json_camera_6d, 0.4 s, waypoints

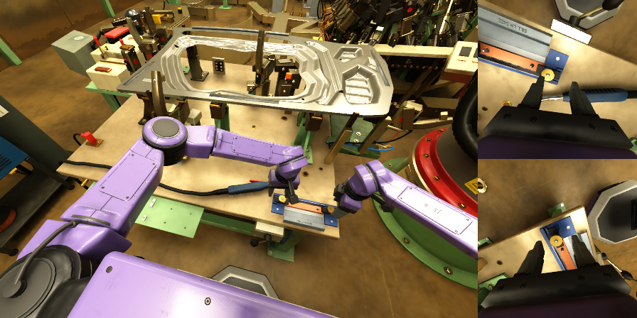R 354 173 656, 0 60 80, -44 72 -54, 54. L 149 126 690, 0 60 80, -100 -6 4, 50. Base. Head 14 53. Camera 705, 0 -60 -80
{"right": {"position": [0.354, 0.173, 0.656], "rotation": [0.897, 0.355, -0.263, -0.442, 0.719, -0.537], "gripper": 0.054}, "left": {"position": [0.149, 0.126, 0.690], "rotation": [-0.074, 0.799, -0.597, -0.997, -0.059, 0.045], "gripper": 0.050}, "base": [0.000, 0.000, 0.000], "head": [0.243, 0.924]}

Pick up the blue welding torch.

{"right": {"position": [0.359, 0.173, 0.644], "rotation": [0.877, -0.386, 0.286, 0.481, 0.701, -0.527], "gripper": 0.065}, "left": {"position": [0.092, 0.107, 0.689], "rotation": [0.680, 0.588, -0.438, -0.733, 0.544, -0.408], "gripper": 0.058}, "base": [0.000, 0.000, 0.000], "head": [0.243, 0.924]}
